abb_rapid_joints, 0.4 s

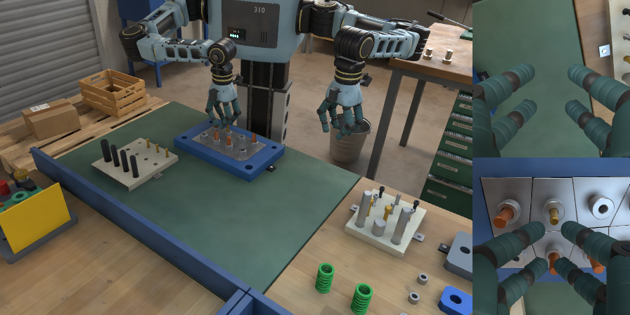R joints 76 18 -84 107 77 -96 15, 375 9 973, 0 0 -100, 30 95 0, 12, tips 19 -13 131, 19 16 131, -19 10 130, -19 -11 130. L joints 81 70 -70 102 -91 102 87, 459 359 1067, 0 0 -100, 55 83 0, 27, tips 18 21 131, 19 -22 131, -19 -21 131, -19 21 131. Torso joints 746. Base. Camera 1346 405 1570, -77 -28 -57, -35 94 1
T_ROB_R: MoveAbsJ [75.6,18.3,-83.6,107.3,77.2,-95.5,15.2], vmax, fine, tool0;
T_ROB_R: g_MoveTo 12.4;
T_ROB_R: Set_thumb [18.7,-12.7,131.0];
T_ROB_R: Set_index [18.6,16.0,131.4];
T_ROB_R: Set_middle [-18.6,10.2,130.3];
T_ROB_R: Set_ring [-18.6,-10.9,130.3];
T_ROB_L: MoveAbsJ [81.2,70.5,-70.0,102.0,-90.5,102.1,87.4], vmax, fine, tool0;
T_ROB_L: g_MoveTo 26.7;
T_ROB_L: Set_thumb [18.5,21.3,130.9];
T_ROB_L: Set_index [18.6,-21.6,131.2];
T_ROB_L: Set_middle [-18.6,-21.4,130.8];
T_ROB_L: Set_ring [-18.6,21.2,130.6];
Set_torso [745.8];
Set_base [0.0,0.0,0.0];

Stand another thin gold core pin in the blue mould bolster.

T_ROB_R: MoveAbsJ [75.7,30.8,-81.3,108.0,78.6,-94.8,3.3], vmax, fine, tool0;
T_ROB_R: g_MoveTo 13.2;
T_ROB_R: Set_thumb [18.7,-14.9,130.5];
T_ROB_R: Set_index [18.6,14.9,130.9];
T_ROB_R: Set_middle [-18.6,14.1,131.3];
T_ROB_R: Set_ring [-18.6,-13.9,130.3];
T_ROB_L: g_MoveTo 27.2;
T_ROB_L: Set_thumb [18.5,21.0,130.7];
T_ROB_L: Set_index [18.6,-22.0,131.2];
T_ROB_L: Set_middle [-18.6,-21.7,130.8];
T_ROB_L: Set_ring [-18.6,20.9,130.7];
